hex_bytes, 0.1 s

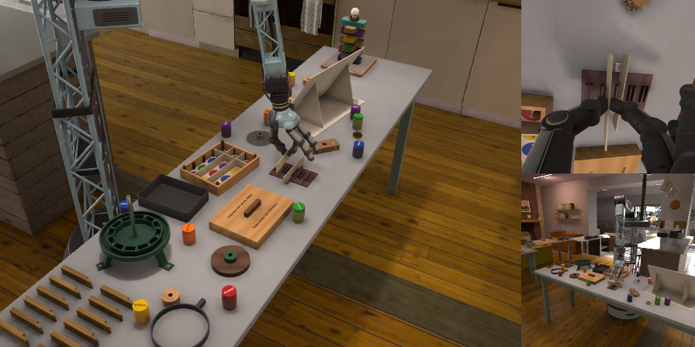R 110 1106 1657, 16 98 -8, 88 -18 -44, 0, tips 0 -11 175, 30 109 169, 0 9 177, -30 108 169. Base. Camera 1194, 1 59 81, 100 -1 0

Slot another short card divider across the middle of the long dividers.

7B97787697F88346DCFFF8008008008008008008008008008007DB815800800800
